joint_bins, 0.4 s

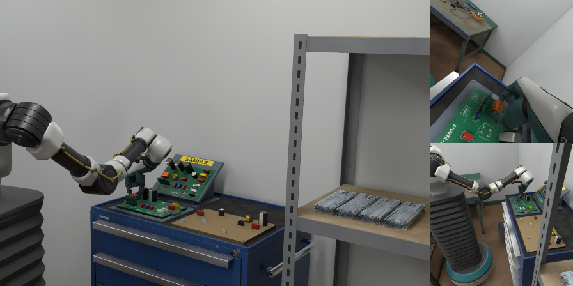R joints 47 9 66 46 -101 -67, 585 -195 34, 1 4 -100, 26 97 4, 13, tips 15 28 124, 15 66 125, 7 44 65, -10 41 58, -21 41 52. Torso joints 452. Base. Camera -1160 -1129 590, 93 33 -18, 34 -94 3

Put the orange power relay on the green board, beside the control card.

127 128 128 126 130 125 0 128 128 128 128 128 128 128 128 128 128 128 128 128 128 128 128 128 128 128
